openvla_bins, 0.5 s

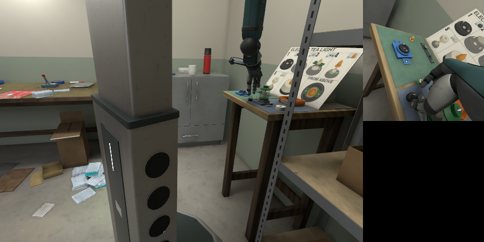R 351 -145 915, -2 93 36, 72 -24 65, 19, tips 15 23 124, 15 71 126, 6 44 74. Base. Camera 1034, 2 -93 -36

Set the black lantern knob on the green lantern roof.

127 148 136 128 128 128 51 128 128 128 128 128 128 128 128 128 128 128 128
